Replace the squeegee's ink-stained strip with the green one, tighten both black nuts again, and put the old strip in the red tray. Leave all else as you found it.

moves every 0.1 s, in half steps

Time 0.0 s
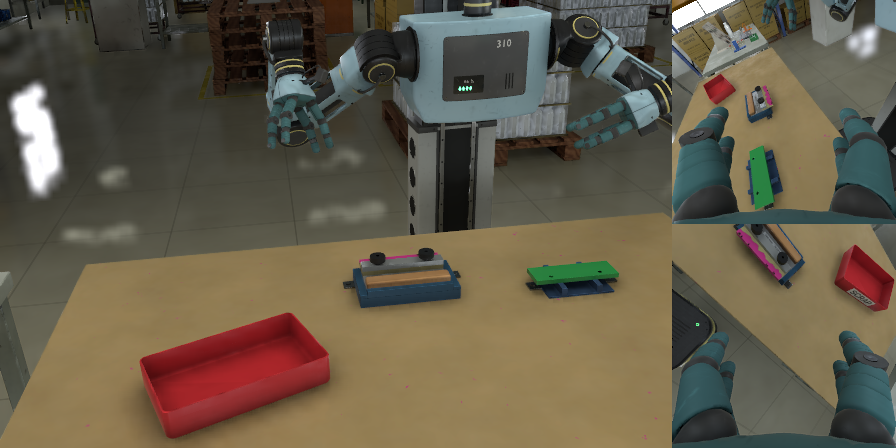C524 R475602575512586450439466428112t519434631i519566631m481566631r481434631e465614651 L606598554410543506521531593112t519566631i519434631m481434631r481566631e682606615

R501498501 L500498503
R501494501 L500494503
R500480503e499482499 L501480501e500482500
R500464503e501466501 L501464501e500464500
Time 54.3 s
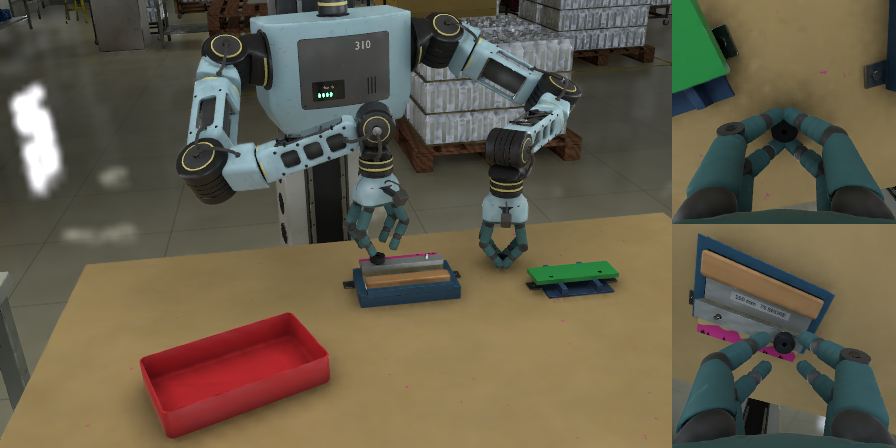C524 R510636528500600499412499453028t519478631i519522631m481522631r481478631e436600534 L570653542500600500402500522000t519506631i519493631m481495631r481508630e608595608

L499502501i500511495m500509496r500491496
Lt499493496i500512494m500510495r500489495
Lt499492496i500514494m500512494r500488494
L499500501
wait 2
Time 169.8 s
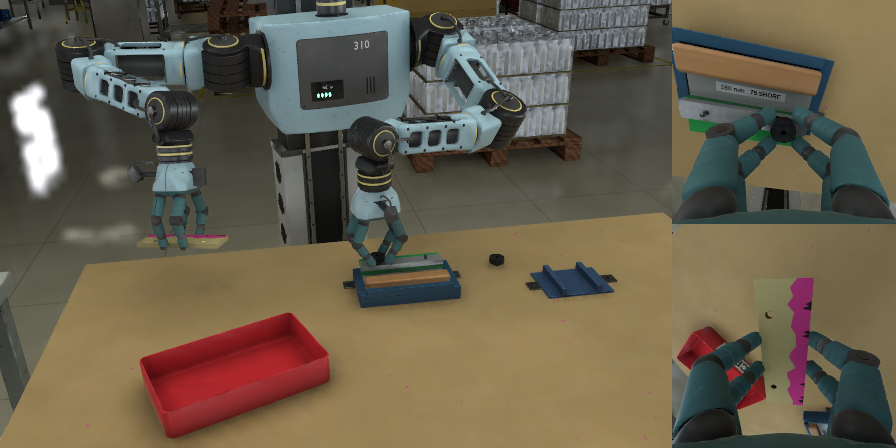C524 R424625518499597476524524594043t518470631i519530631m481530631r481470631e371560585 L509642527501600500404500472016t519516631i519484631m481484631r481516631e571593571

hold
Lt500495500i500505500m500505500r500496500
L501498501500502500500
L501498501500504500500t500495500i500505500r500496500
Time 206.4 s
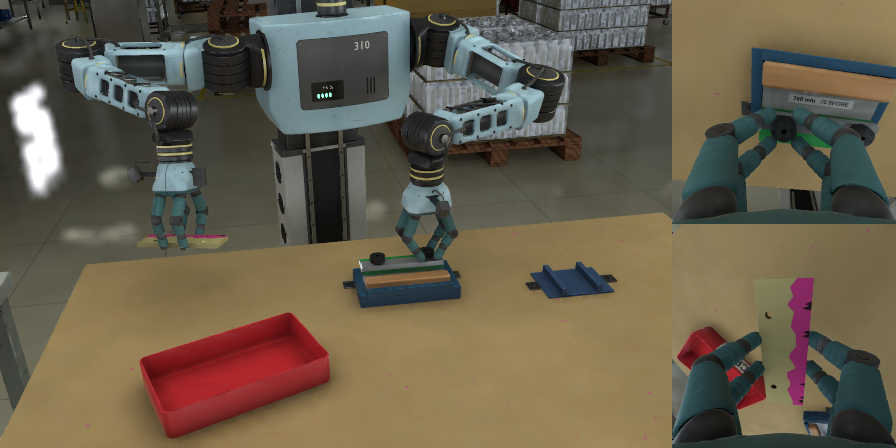C524 R424625518499597476524524594043t518470631i519530631m481530631r481470631e371560585 L532641529500600499404500473016t519516631i519484631m481484631r481516631e591583578

hold
hold
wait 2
L501500501t500495500i500505500m500505500r500495500
L501500501500502500500
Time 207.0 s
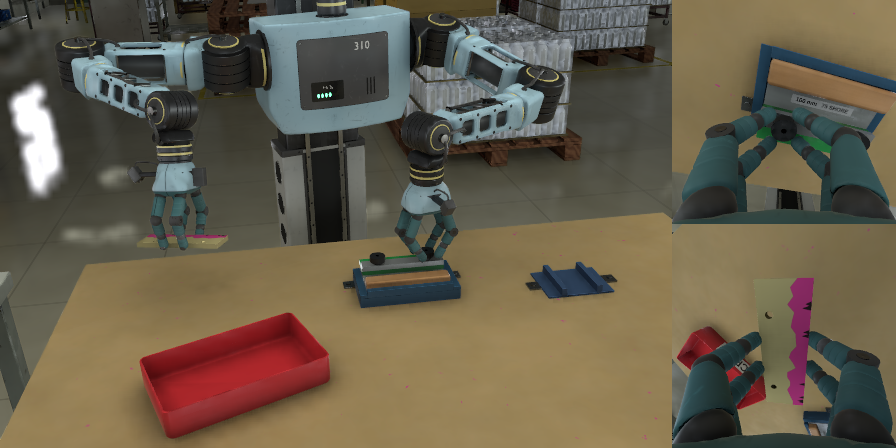C524 R424625518499597476524524594043t518470631i519530631m481530631r481470631e371560585 L532641529500600500406500467014t519515631i519485631m481485631r481515631e591584578

L501500501500504500500t500495500i500505500m500505500r500495500
L500500503500508500500t500495500i500505500m500505500r500494500
L500498503500514500500t500495500i500505500m500505500r500495500e501492499
L501498501499520501500t500495500i500505500m500501500r500494500
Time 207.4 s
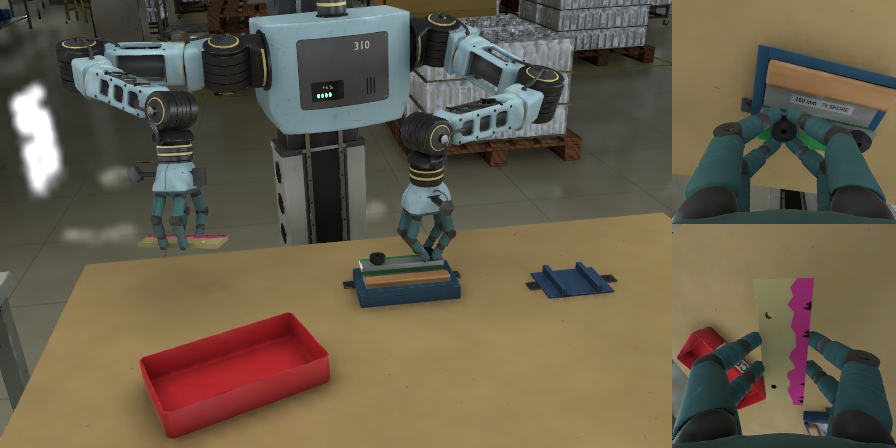C524 R424625518499597476524524594043t518470631i519530631m481530631r481470631e371560585 L532641529500600500404500471003t519509631i519490631m481490632r481510632e591584578

L503498503500544500500t500500499i500506500r500494500
L503500503500582500500t500497498i500506497m500507497r500494497
L503500503499614499500t500494497i500510495m500511495r500490494e502482496
L501500501500630500500t500491496i500512493m500514493r500487492
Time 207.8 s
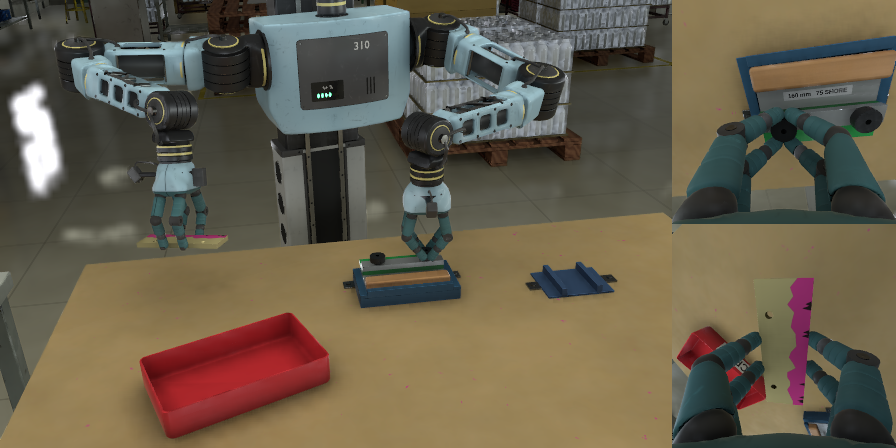C524 R424625518499597476524524594043t518470631i519530631m481530631r481470631e371560585 L532642529500600500401500512000t519508631i519493631m481492631r481508632e591582578

L501498501500634500500m500512494
L501498501500636500500i500512494m500512495r500487494
L501498501499636501500
L501498501500636500500e499486496
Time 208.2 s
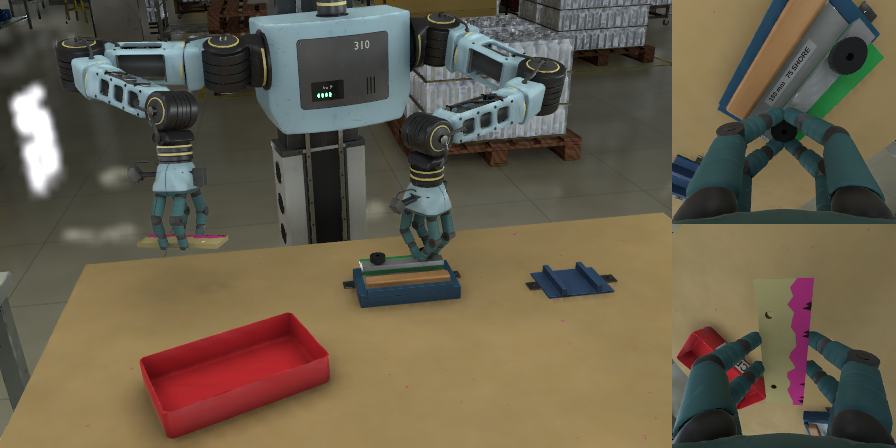C524 R424625518499597476524524594043t518470631i519530631m481530631r481470631e371560585 L532642529500600499441500581000t519506630i519493631m481493630r481507631e592580577

L500498503500636500500
L500498503500636500500
L500498503500636500500e499486496
L501498501500636500500
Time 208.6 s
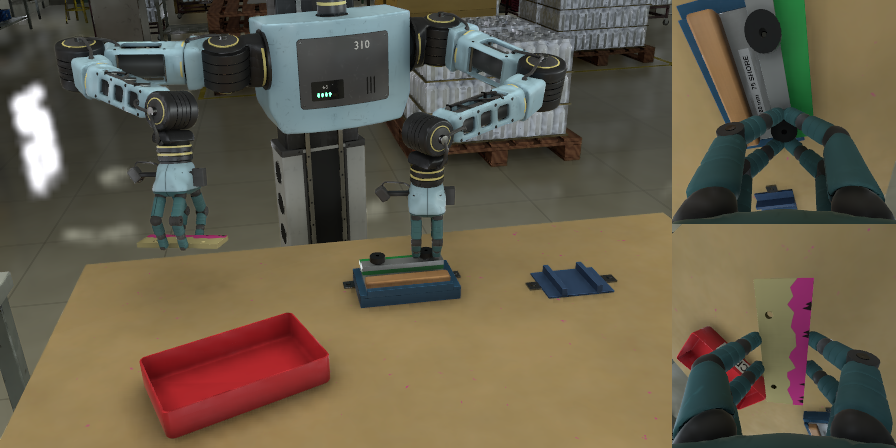C524 R424625518499597476524524594043t518470631i519530631m481530631r481470631e371560585 L532642529500600500520500598000t519506630i519493631m481494630r481507631e592577577

L501498501500636500500
L501498501500636500500e499486496
L501498501500636500500
L501498501499636499500
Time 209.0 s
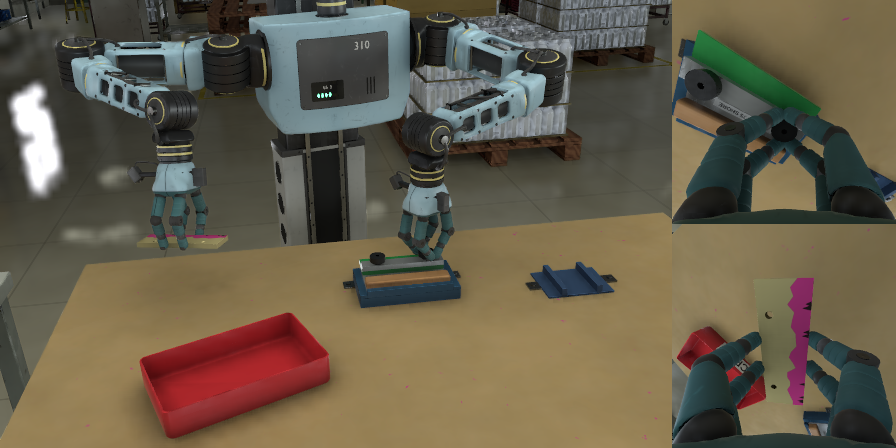C524 R424625518499597476524524594043t518470631i519530631m481530631r481470631e371560585 L532642529500600500586500552000t519506630i519493631m481494630r481507631e592575576

L501498501499636499500
L501498501500636500500e496490496
L501498501500636500500
L501498501500636500500
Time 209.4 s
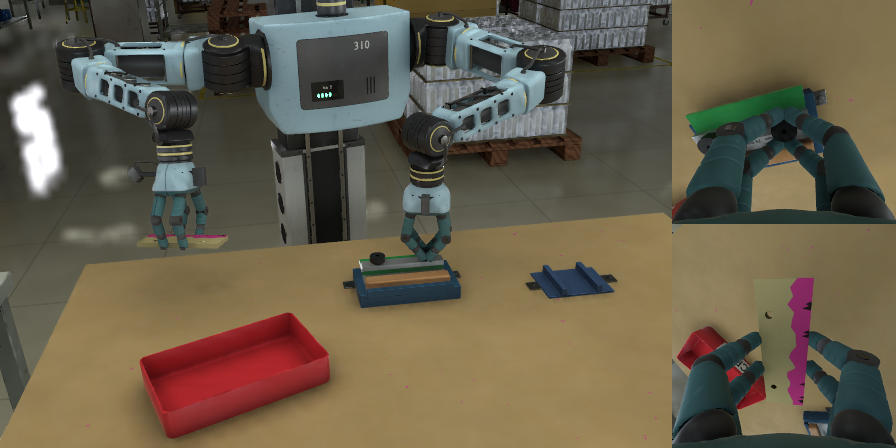C524 R424625518499597476524524594043t518470631i519530631m481530631r481470631e371560585 L532642529500600500596500472000t519506630i519493631m481494630r481507631e592573576

L501498501499636499500
L501498501499636499500e496490496
L501498501499636499500
L501498501500636500500
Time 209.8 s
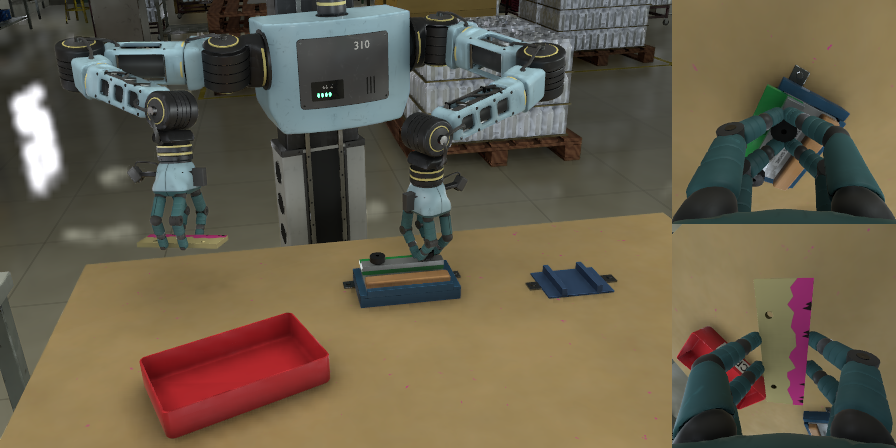C524 R424625518499597476524524594043t518470631i519530631m481530631r481470631e371560585 L532642529500600499544499410000t519506630i519493631m481494630r481507631e591572576

L501498501500636500500e496490496
L501498501500636500500
L501498501499636499500
L501498501499636499500
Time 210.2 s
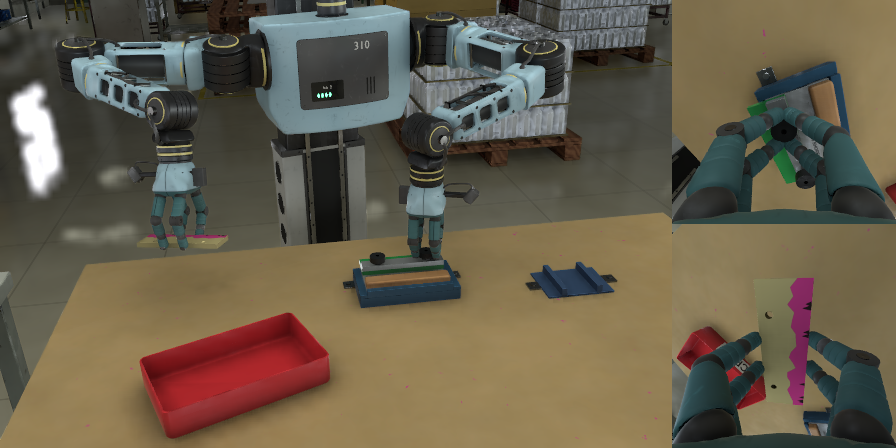C524 R424625518499597476524524594043t518470631i519530631m481530631r481470631e371560585 L532642529500600500464500407000t519506630i519493631m481494630r481507631e591571575

L501498501500612500500e499494499
L501498501500568500500
hold
hold
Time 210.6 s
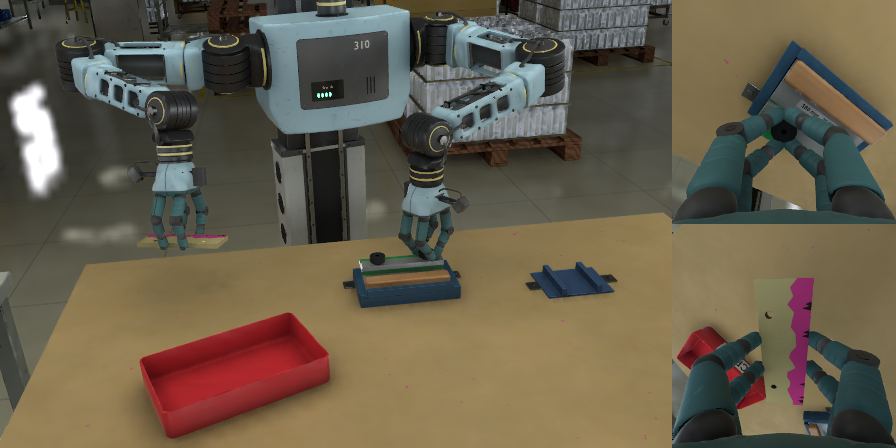C524 R424625518499597476524524594043t518470631i519530631m481530631r481470631e371560585 L532642529500600500423500436000t519506630i519493631m481494630r481507631e591570575

hold
hold
L501498501500494500500t499495498i500510495m500509495r500489495
L501498501500488500500t499501500i500502498m500502498r500497498
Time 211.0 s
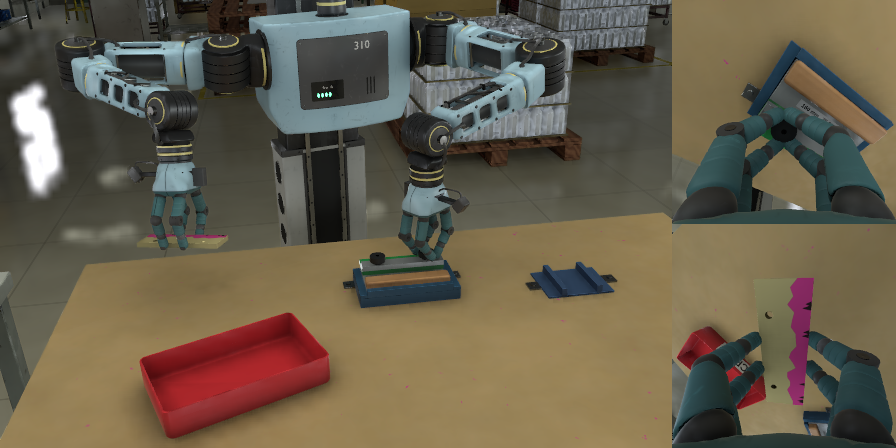C524 R424625518499597476524524594043t518470631i519530631m481530631r481470631e371560585 L532642529500600500424500435000t519506630i519493631m481493631r481507631e591570575

L501498501499460501500t500507501i500494500m500494500r500506500
L501498501499420501500t500509501i500491501m500492501r500509501
L501498501499384501500t500509501i500491501m500492501r500509501e500502500
L501498504500368500500t500505500m500493500r500508500
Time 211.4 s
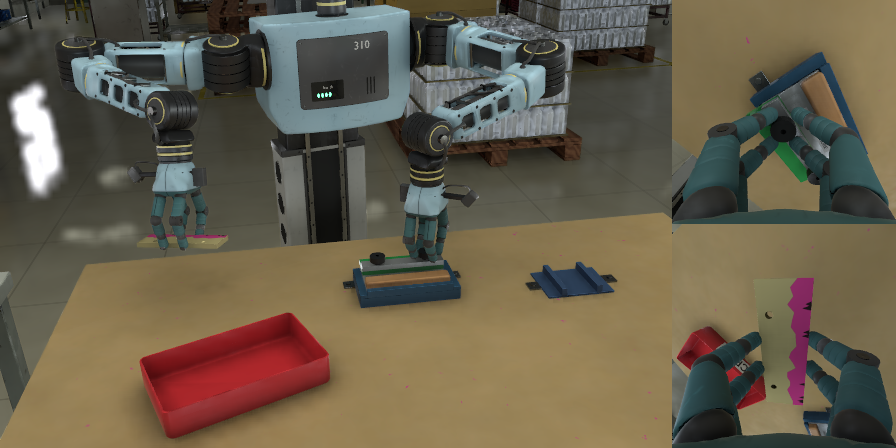C524 R424625518499597476524524594043t518470631i519530631m481530631r481470631e371560585 L532642529500600499464499407015t519516631i519485631m481485631r481515631e591571576

L501498504500364500500t500501500i500498500m500497500r500503500
L500498503500364500500
L501500501500362500500m500501500r500499500e496508498
L500500503499362501500
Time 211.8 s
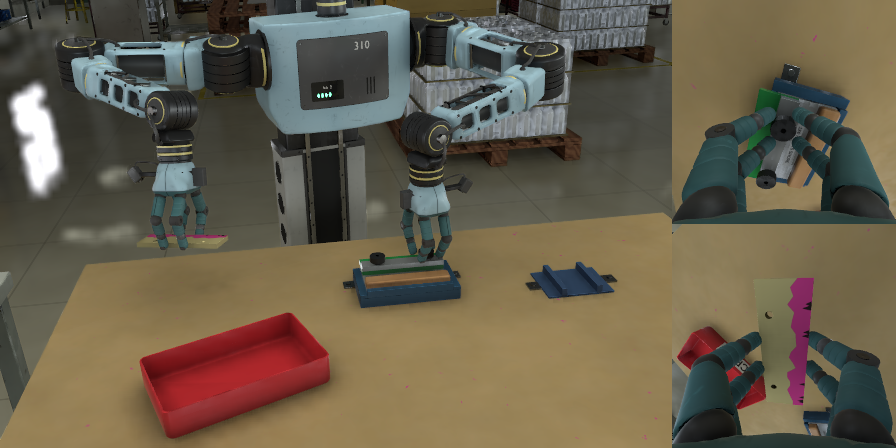C524 R424625518499597476524524594043t518470631i519530631m481530631r481470631e371560585 L532642529501600499545499411016t519516631i519484631m481483631r481517631e591572576

L500500503499362501500
L501500501499364501500e501506501
L501498501500362500500
L503498503500362500500
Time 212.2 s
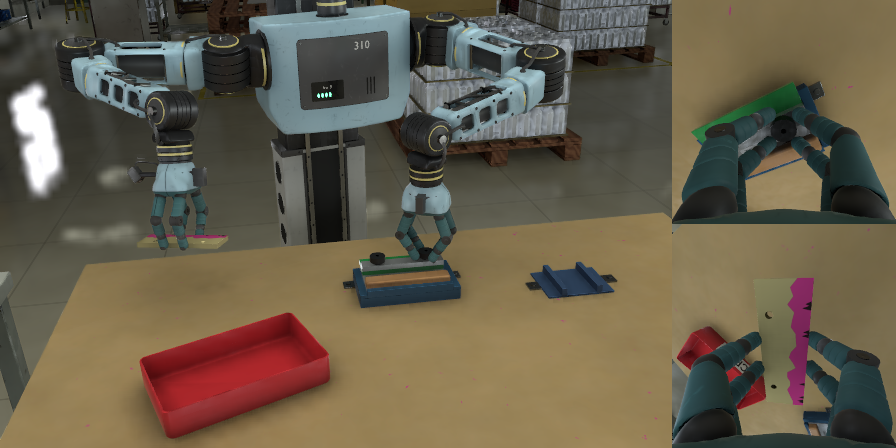C524 R424625518499597476524524594043t518470631i519530631m481530631r481470631e371560585 L532642529501600499597499474016t519516631i519484631m481484631r481516631e591573576

L500498503500362500500
L501500504499364501500e497510500
L501500501499364501500
L501500501499362501500
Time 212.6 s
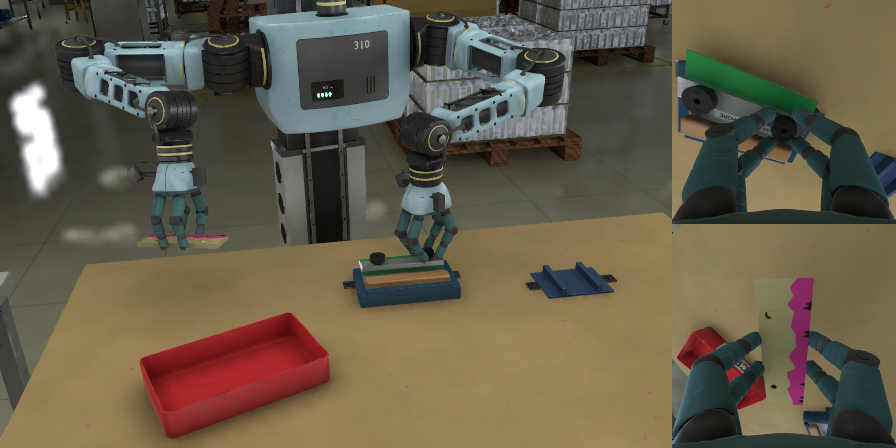C524 R424625518499597476524524594043t518470631i519530631m481530631r481470631e371560585 L532642529501600500584499554016t519516631i519484631m481484631r481516631e591575576

L501500501499362501500e497512500
L501498501499362501500
L503498503499364501500
L501498504500364500500e499510501
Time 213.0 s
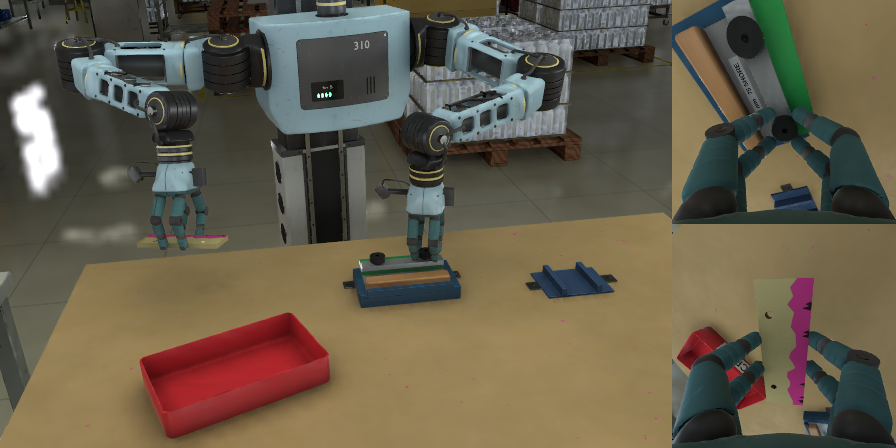C524 R424625518499597476524524594043t518470631i519530631m481530631r481470631e371560585 L532642529500600500516500599016t519516631i519484631m481484631r481516631e591577577

L501500504500362500500
L501498501499362501500
L501500501499362501500e500512503
L501500501499364501500
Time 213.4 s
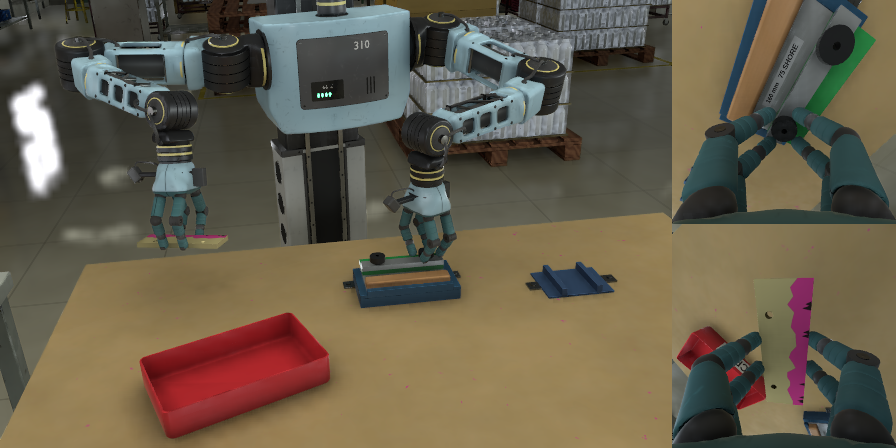C524 R424625518499597476524524594043t518470631i519530631m481530631r481470631e371560585 L532642529500600500438500578016t519516631i519484631m481484631r481516631e591579577

L501500501500364500500
L501500504500362500500e500512503
L501498504499362499500
L501498504499362499500
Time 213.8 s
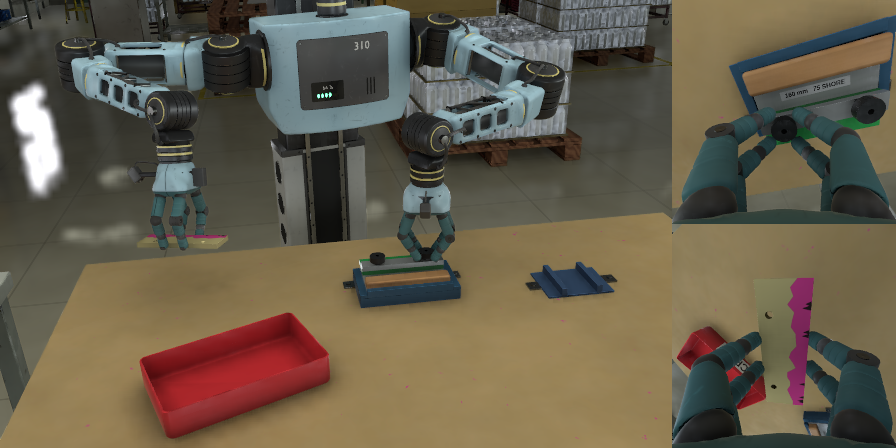C524 R424625518499597476524524594043t518470631i519530631m481530631r481470631e371560585 L532642529500600500400500506016t519516631i519484631m481484631r481516631e591582578

L501498501497388500500
L501500501499432501500
L501500501
hold
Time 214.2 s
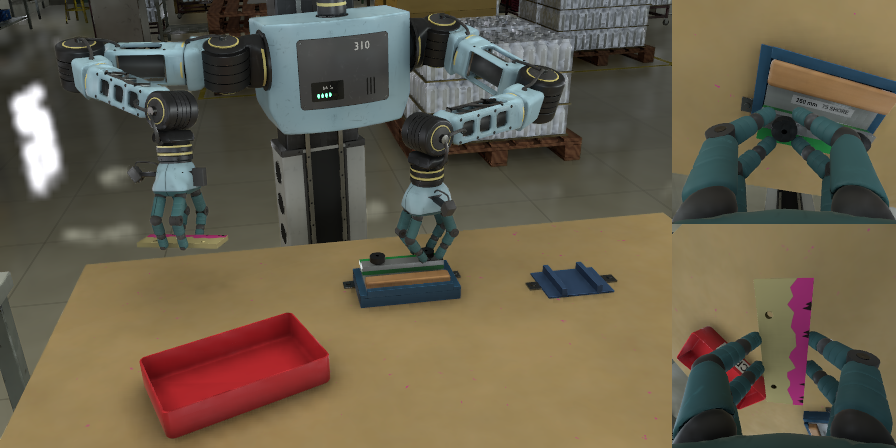C524 R424625518499597476524524594043t518470631i519530631m481530631r481470631e371560585 L532642529500600499406500466016t519516631i519484631m481484631r481516631e591584578

hold
hold
Lt500495500i500505500m500505500r500495500
L500498503500502500500
L500498503500504500500t500495500i500505500m500505500r500495500
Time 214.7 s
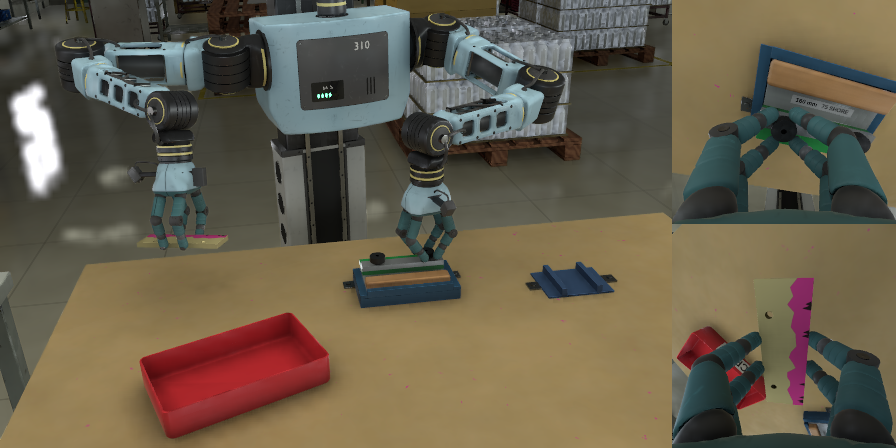C524 R424625518499597476524524594043t518470631i519530631m481530631r481470631e371560585 L532642529500600499406500467008t519512631i519487631m481487631r481513631e591584578

L501498501500508500500t500495500i500505500m500505500r500495500
L503500503500514500500t500495500i500505500m500505500r500495500
L503500503500520500500t500495500i500505500m500503500r500495500
L503500503500544500500t500499500i500506500m500499500r500494500e500490497
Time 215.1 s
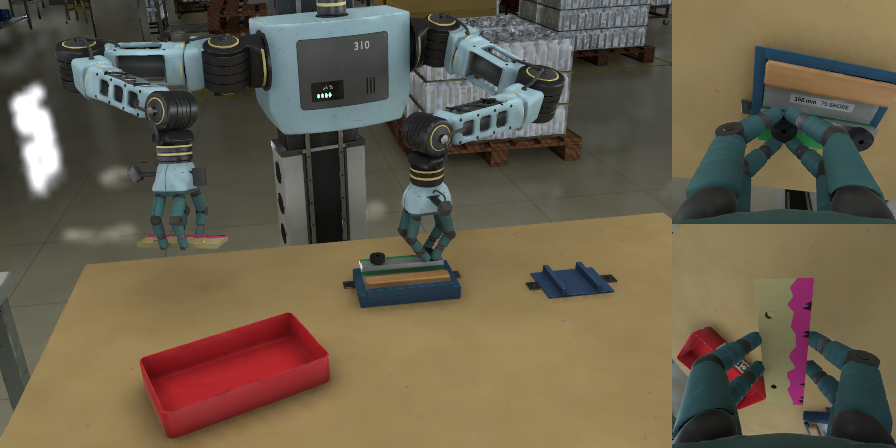C524 R424625518499597476524524594043t518470631i519530631m481530631r481470631e371560585 L532642529500600500403500476000t519508632i519491632m481491632r481509632e591584578

L501500501500582500500t500497498i500505498m500505498r500495498
L501500501499614499500t500494497i500509495m500510496r500490495
L501500501500630500500t500493496i500509494m500511495e502482496
L501500501500634500500t500493497i500510495r500489495
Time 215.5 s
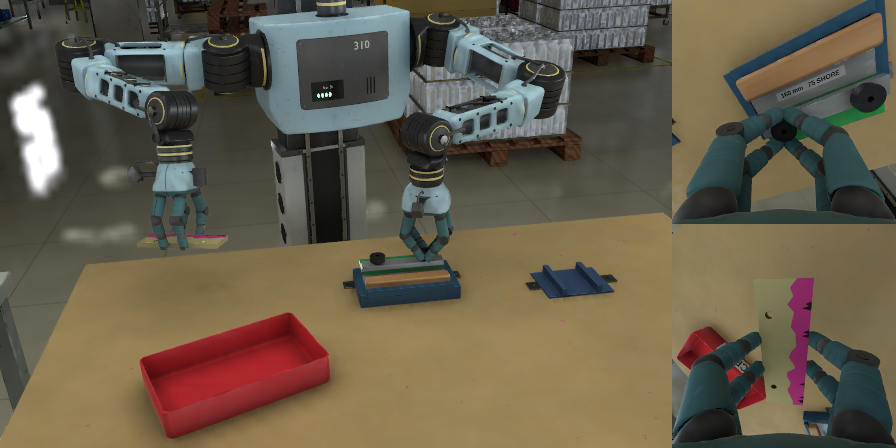C524 R424625518499597476524524594043t518470631i519530631m481530631r481470631e371560585 L532642529500600500409500541000t519506630i519492631m481493630r481508631e591581578

L501498501500636500500t499493497i500512495m500511495r500488494
L500498503499636501500i500512495m500511495
L501498501499636501500i500512494e504482499
L501498501500636500500
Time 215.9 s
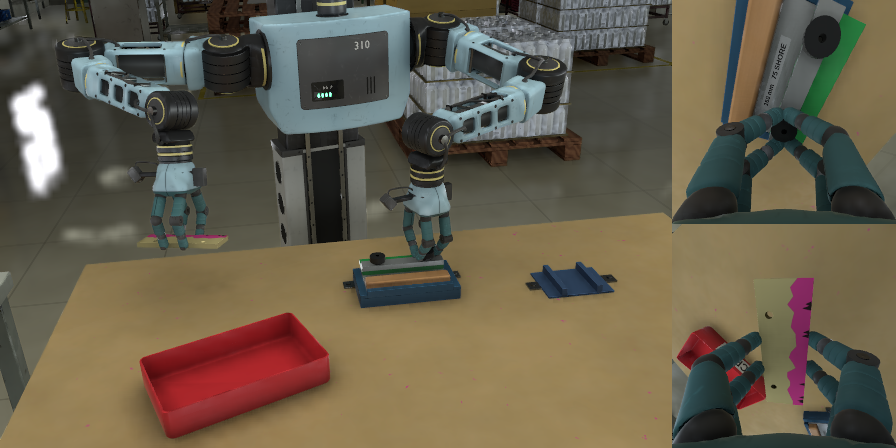C524 R424625518499597476524524594043t518470631i519530631m481530631r481470631e371560585 L532642529500600499469501595000t519506630i519493631m481493630r481507631e592579577

L501498501500636500500
L501498501500636500500
L501498501500636500500
L501498501499636499500e500486497
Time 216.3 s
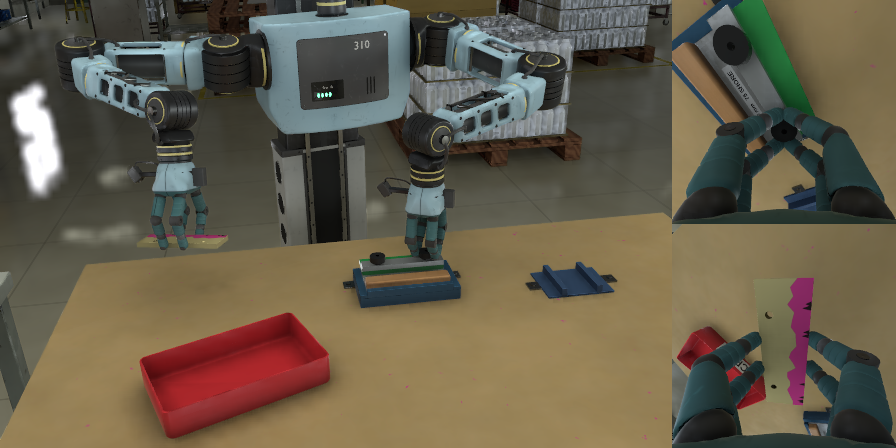C524 R424625518499597476524524594043t518470631i519530631m481530631r481470631e371560585 L532642529499600500549501587000t519506630i519493631m481493630r481507631e592577577

L501498501499636499500
L501498501500636500500
L501498501500636500500
L501498501500636500500e496490496
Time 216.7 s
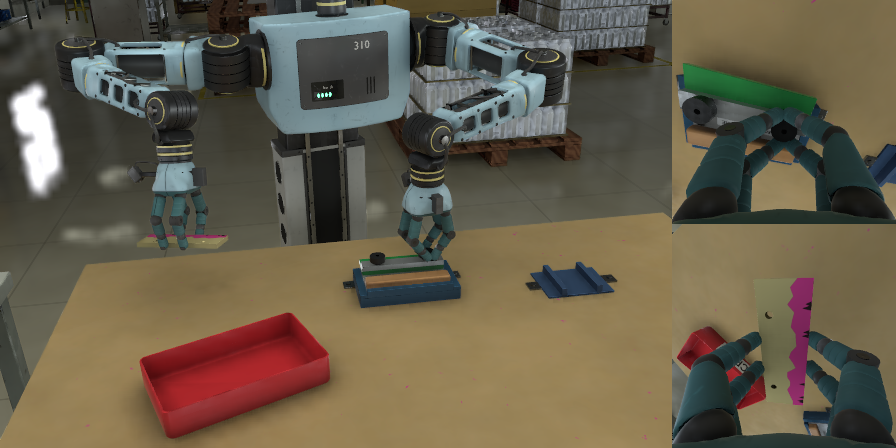C524 R424625518499597476524524594043t518470631i519530631m481530631r481470631e371560585 L532642529499600500597501523000t519506630i519493631m481493630r481507631e592575576

L501498501499636499500
L501498501499636499500
L501498501499636499500e500486497
L501498501500636500500
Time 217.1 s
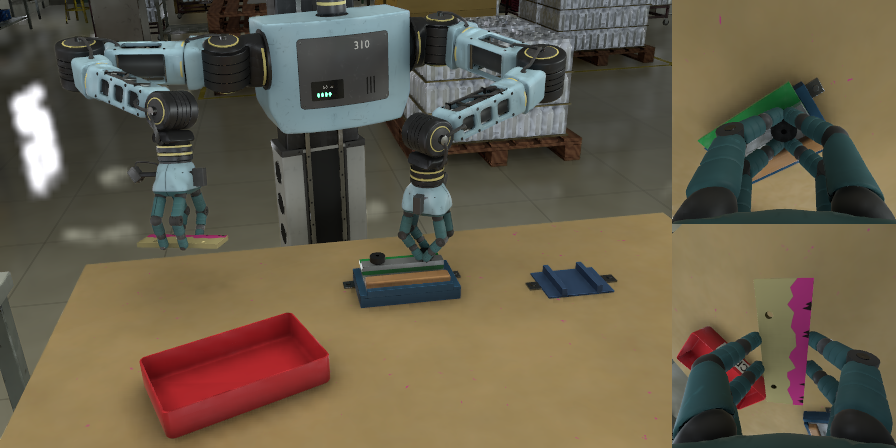C524 R424625518499597476524524594043t518470631i519530631m481530631r481470631e371560585 L532642529500600500583500444000t519506630i519493631m481493630r481507631e592573576

L501498501500636500500
L501498501500636500500
L500498503499636499500e497488497
L500498503499636499500
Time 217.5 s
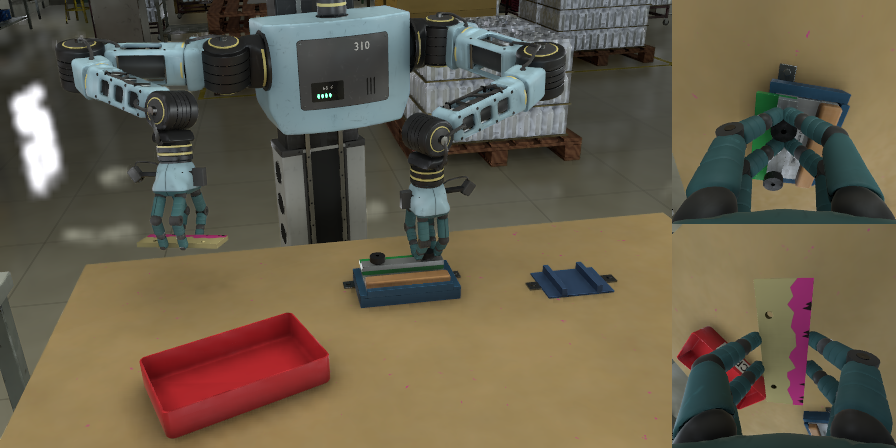C524 R424625518499597476524524594043t518470631i519530631m481530631r481470631e371561585 L532642529500600500515500401000t519506630i519493631m481493630r481507631e591572576

L500498503499636499500
L501498501500636500500
L501498501500636500500
L501498501500612500500e497490497
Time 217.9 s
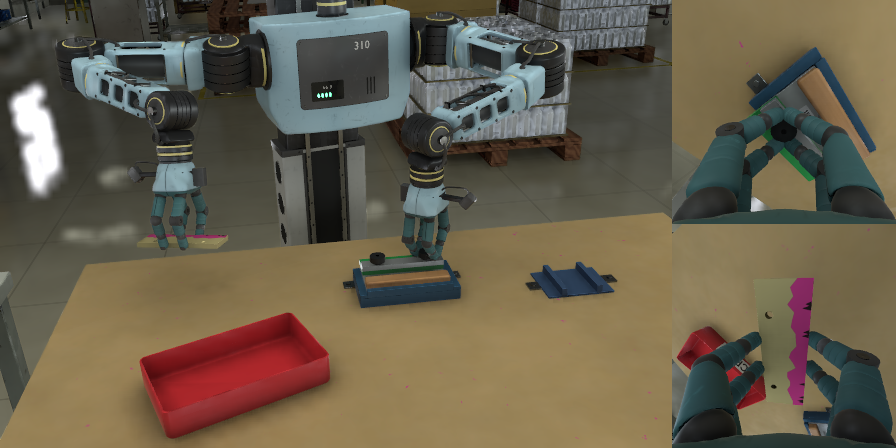C524 R424625518499597476524524594043t518470631i519530631m481530631r481470631e371560585 L532642529500600500438500422000t519506630i519493631m481493630r481507631e591571575

L501498501500568500500
hold
hold
hold
hold
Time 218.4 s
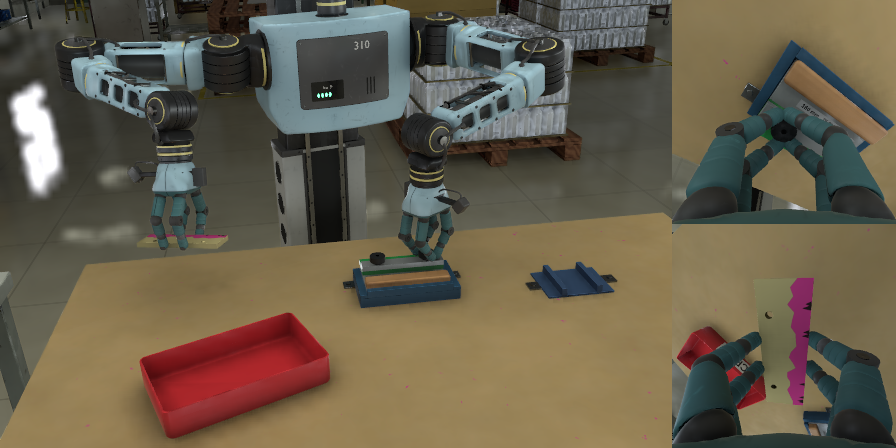C524 R424625518499597476524524594043t518470631i519530631m481530631r481470631e371560585 L532642529500600500423500436000t519506630i519493631m481493630r481507631e591570575

L501498501499496501500t500495497i500510495m500509495r500490495
L501498501499488501500t500501499i500503498m500502498r500498498
L501498501500460500500t500508500i500494500m500494500r500506500
L501498501500420500500t499510501i500492501m500491501r500509501
